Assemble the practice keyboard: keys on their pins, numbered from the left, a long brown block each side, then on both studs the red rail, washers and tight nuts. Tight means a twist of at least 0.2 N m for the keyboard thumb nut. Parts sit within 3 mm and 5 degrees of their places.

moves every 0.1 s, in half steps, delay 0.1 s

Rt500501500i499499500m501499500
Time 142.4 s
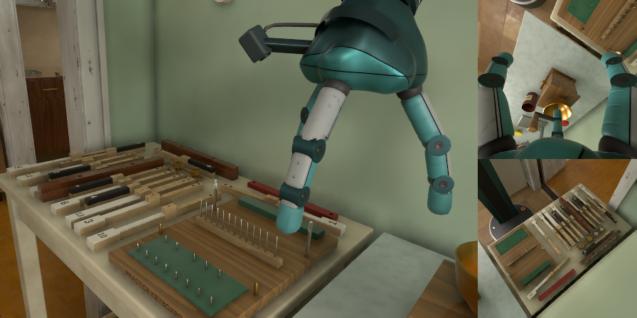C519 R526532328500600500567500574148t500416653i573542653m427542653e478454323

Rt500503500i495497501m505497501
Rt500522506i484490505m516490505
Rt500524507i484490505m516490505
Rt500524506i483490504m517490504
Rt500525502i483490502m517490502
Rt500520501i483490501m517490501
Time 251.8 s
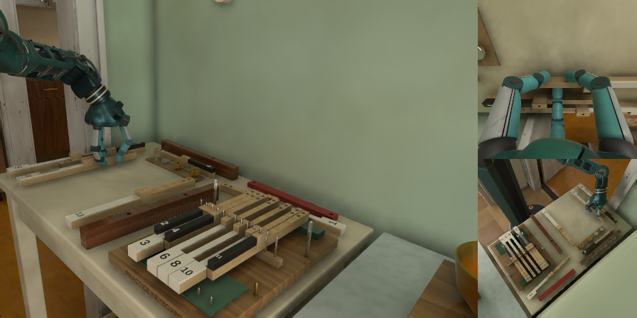C519 R419583478500600500405500469024t500477653i520512653m487507655e389505411

R500460500
R500460500
R500466500
R500478500
hold
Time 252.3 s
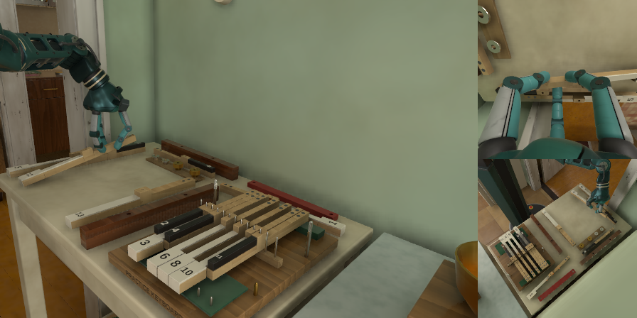C519 R420574478501600500405501469024t500477653i520512653m487507655e388506409

hold
hold
hold
R502516501
R504534497
R510544490500498500500
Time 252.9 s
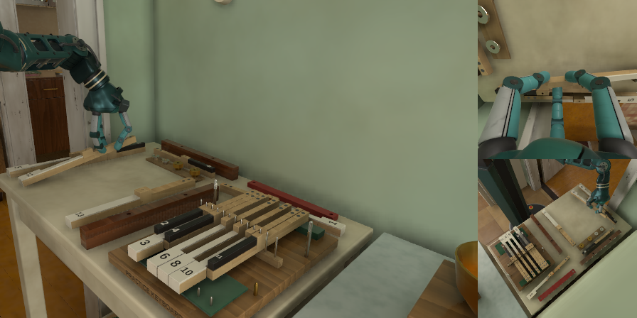C519 R420577478500600500405500468024t500477653i520512653m487507655e388506409

R520542481500496500500
R532530472500494500500
R540516465502492501500
R542506461502492501500
R542502461500492500500
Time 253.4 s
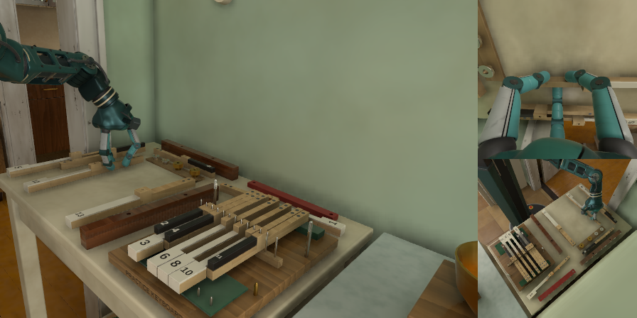C519 R427584471500600500407500464024t500477653i520512653m487507655e391508405

R542500461501490498500
R543500460501490498500
R542500461500492500500
R542500461500492500500
R542500461500492500500
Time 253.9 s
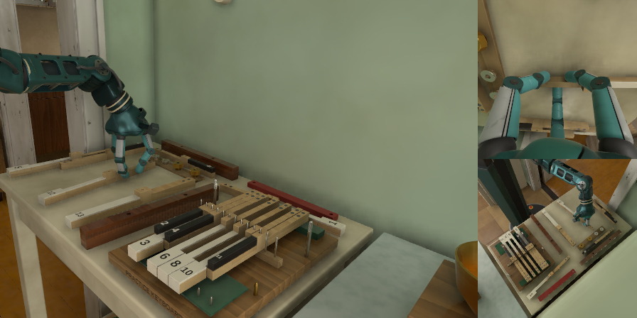C519 R440584460500600500411500455024t500477653i520512653m487507655e395513394

R538500464498492499500
R529502473498492499500
R520502481
R510500490500498500500
hold
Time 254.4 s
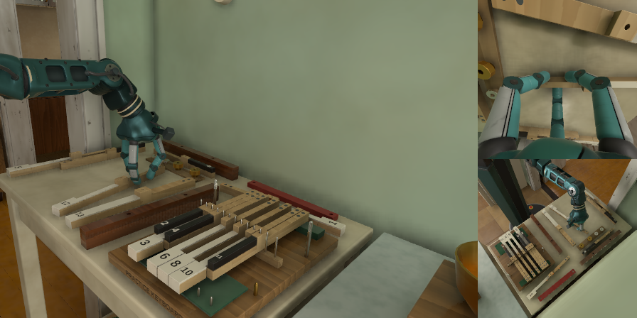C519 R447584453500600500413500451024t500477653i520512653m487507655e396515390

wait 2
Rt500488499i506503500m497502500
Rt500489498i509505500m495503500
Rt500490498m494503500
Rt500498500i503502500m497502500
Rt500503501i498499500m500500499
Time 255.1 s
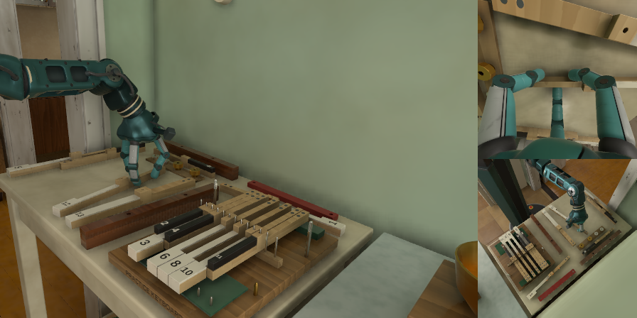C519 R447584453500600500413500450041t500466651i528516653m483510655e396515390

Rt500504502
Rt500504501
Rm500500499
hold
hold
